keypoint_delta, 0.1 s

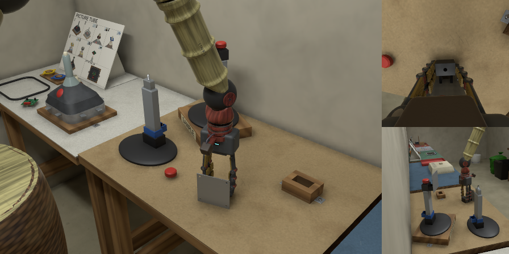R 56 688 907, 0 100 0, 90 0 -43, 50. Camera 717, -2 48 88, 100 3 0

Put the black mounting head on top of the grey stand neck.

R500494500513500494488500506
